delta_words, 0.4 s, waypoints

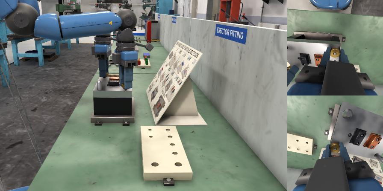R -59 257 927, 0 100 0, -48 0 88, 30. L -162 257 1094, 0 100 0, 8 0 100, 31. Base. Camera 398, 1 31 95, 100 -2 0

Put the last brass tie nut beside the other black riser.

R down 1 near 1 tipaway 0 open 15 L down 2 tipaway 0 open 15 B500500500
